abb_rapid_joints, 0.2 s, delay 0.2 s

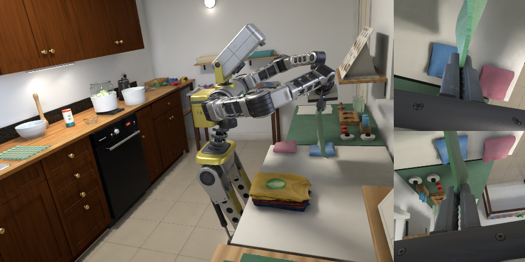R joints 103 39 -89 87 128 -73 129, 473 -63 1130, -7 61 -79, -99 -14 -2, 5. L joints 111 43 -96 94 115 -83 -35, 465 142 1110, 3 -29 -96, -100 -6 -2, 3. Torso joints 432. Base. Camera 491 -1386 1501, -40 86 -31, 92 37 -14
T_ROB_R: MoveAbsJ [103.5,38.7,-89.4,87.1,128.4,-73.4,129.1], vmax, fine, tool0;
T_ROB_R: g_MoveTo 5.1;
T_ROB_L: MoveAbsJ [111.0,43.5,-95.6,94.5,114.9,-83.2,-35.2], vmax, fine, tool0;
T_ROB_L: g_MoveTo 2.8;
Set_torso [432.1];
Set_base [0.0,0.0,0.0];

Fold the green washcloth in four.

T_ROB_R: MoveAbsJ [102.5,41.2,-89.6,91.4,127.5,-68.3,133.8], vmax, fine, tool0;
T_ROB_R: g_MoveTo 6.8;
T_ROB_L: MoveAbsJ [112.0,41.6,-95.9,92.1,115.0,-87.3,-37.6], vmax, fine, tool0;
T_ROB_L: g_MoveTo 0.2;
Set_base [0.1,0.0,0.0];
